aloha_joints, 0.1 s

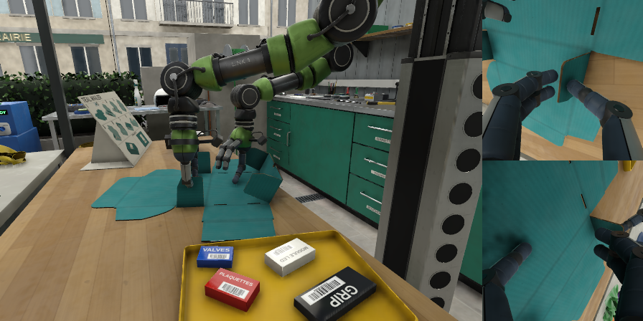R joints -20 2 74 3 -73 -39, 489 0 51, 36 60 -71, 37 61 70, 78, tips 0 -48 145, 12 47 147, -12 47 147. L joints -10 24 53 -15 -79 -76, 590 106 75, 3 -42 -91, 0 91 -42, 13, tips 0 14 145, 12 -14 147, -12 -17 146. Torso joints 808. Base. Camera 491 754 316, -5 -96 -29, -100 5 -2
[-0.167, 0.420, 0.918, -0.267, -1.372, -1.330, 0.10, 0.000, 0.014, 0.145, 0.012, -0.014, 0.147, -0.012, -0.017, 0.146, -0.351, 0.043, 1.290, 0.053, -1.275, -0.685, 0.62, 0.000, -0.048, 0.145, 0.012, 0.047, 0.147, -0.012, 0.047, 0.147, 0.808, 0.000, 0.000, 0.000]

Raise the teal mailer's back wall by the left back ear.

[-0.218, 0.466, 0.845, -0.418, -1.414, -1.280, 0.03, 0.000, 0.009, 0.145, 0.012, -0.009, 0.147, -0.012, -0.012, 0.146, -0.343, 0.044, 1.251, 0.063, -1.229, -0.705, 0.85, 0.000, -0.077, 0.140, 0.012, 0.048, 0.147, -0.012, 0.048, 0.147, 0.806, 0.000, 0.000, 0.000]
